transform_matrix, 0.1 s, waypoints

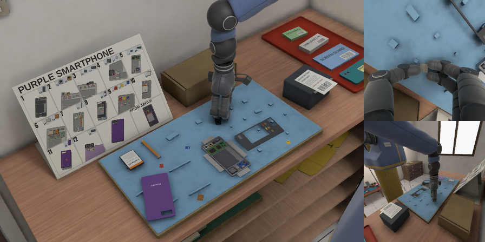R 742 -148 22, 1 0 -100, -48 87 -1, 12, tips 0 -19 159, 15 15 161, -15 15 161. Camera -46 645 1034, 58 -45 -68, -67 -74 -8
matrix: -0.875 -0.484 0.006 0.742 -0.484 0.875 -0.004 -0.148 -0.004 -0.006 -1.000 0.022; gripper: 0.012; thumb: 0.000 -0.019 0.159; index: 0.015 0.015 0.161; middle: -0.015 0.015 0.161

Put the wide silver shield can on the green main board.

matrix: -0.876 -0.483 0.007 0.742 -0.483 0.876 -0.004 -0.148 -0.004 -0.007 -1.000 0.021; gripper: 0.000; thumb: 0.000 -0.016 0.157; index: 0.015 0.014 0.160; middle: -0.015 0.013 0.159
